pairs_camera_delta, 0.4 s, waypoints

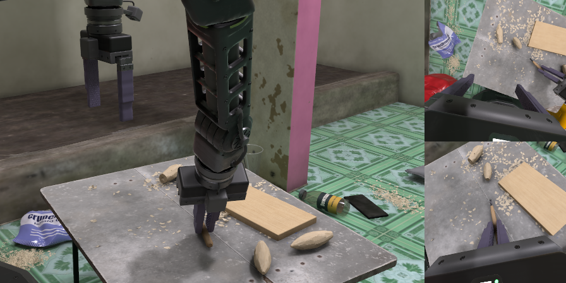R -15 150 964, -12 67 73, 97 -6 22, 11. L -200 -67 1029, -1 94 34, 65 27 -71, 110. Camera 785, 1 -94 -34

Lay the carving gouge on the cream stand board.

R: position x=+63 y=-42 z=+11 rotation rx=-0.1 ry=+0.9 rz=+0.3 grip=-11 | L: position x=+0 y=+0 z=+0 rotation rx=+0.0 ry=+0.0 rz=-0.1
